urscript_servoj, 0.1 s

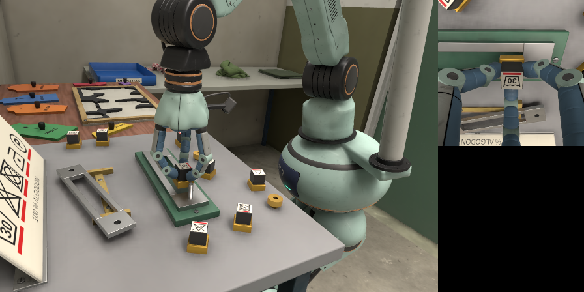R joints -35 23 96 -6 54 -39, 397 289 61, -2 0 -100, 22 98 0, 19, tips 0 -18 145, 17 11 145, -12 7 145. Torso joints 228. Base. Camera 443 774 323, -20 -90 -39, -98 19 8
servoj([-0.6126, 0.4023, 1.6807, -0.1074, 0.9359, -0.6760])
rq_move(220)
set_thumb([0.000, -0.018, 0.145])
set_index([0.017, 0.011, 0.145])
set_middle([-0.012, 0.007, 0.145])
set_torso([0.228])
set_base([0.000, 0.000, 0.0000])

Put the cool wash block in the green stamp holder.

servoj([-0.6061, 0.4222, 1.6612, -0.0982, 0.9553, -0.6953])
rq_move(247)
set_thumb([0.000, 0.005, 0.132])
set_index([-0.011, -0.008, 0.124])
set_middle([0.014, -0.008, 0.125])
set_base([0.000, 0.000, 0.0001])
